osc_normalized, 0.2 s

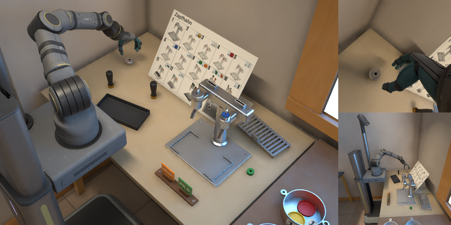R 517 296 85, -1 -1 -100, 96 -28 0, 53, tips 13 6 104, 20 72 105, 5 72 105. Base. Camera -340 -810 1198, 48 48 -73, 72 -70 1

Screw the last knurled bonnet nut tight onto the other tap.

[0.037, 0.048, -0.169, -0.002, -0.001, 0.073, -0.32, 0.000, 0.000, 0.000, 0.000, 0.000, 0.000, 0.000, 0.000, 0.000, 0.000, 0.000, 0.000]
